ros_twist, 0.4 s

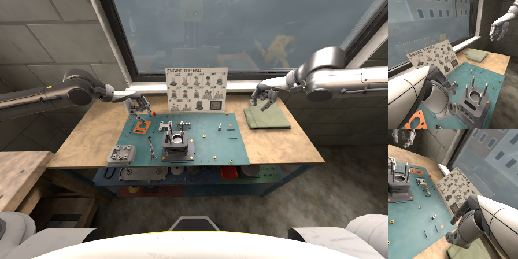R 575 -295 297, 0 1 -100, 82 58 0, 11, tips 15 31 134, 17 70 135, 7 47 80, -11 43 71. L 537 201 273, -27 -38 -88, -85 52 3, 12, tips 15 -31 134, 16 -71 135, 7 -47 80, -11 -44 71. Base. Head 0 50. Camera 132 -12 669, 64 0 -77, 0 -100 -1

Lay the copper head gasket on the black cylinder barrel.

right_twist: {linear: {x: 0.000, y: 0.021, z: 0.005}, angular: {x: -0.02, y: 0.00, z: 0.00}}
right_gripper: {position: 0.011}
right_thumb: {thumb_x: 0.000, thumb_y: 0.000, thumb_z: 0.000}
right_index: {index_x: 0.000, index_y: 0.000, index_z: 0.000}
right_middle: {middle_x: 0.000, middle_y: 0.000, middle_z: 0.000}
right_ring: {ring_x: 0.000, ring_y: 0.000, ring_z: 0.000}
left_twist: {linear: {x: 0.000, y: 0.020, z: -0.004}, angular: {x: -0.02, y: 0.00, z: 0.00}}
left_gripper: {position: 0.012}
left_thumb: {thumb_x: 0.000, thumb_y: 0.000, thumb_z: 0.000}
left_index: {index_x: 0.000, index_y: 0.000, index_z: 0.000}
left_middle: {middle_x: 0.000, middle_y: 0.000, middle_z: 0.000}
left_ring: {ring_x: 0.000, ring_y: 0.000, ring_z: 0.000}
cmd_vel: {linear: {x: 0.000, y: 0.186}, angular: {z: 0.002}}
head: {pan: 0.00, tilt: 0.00}
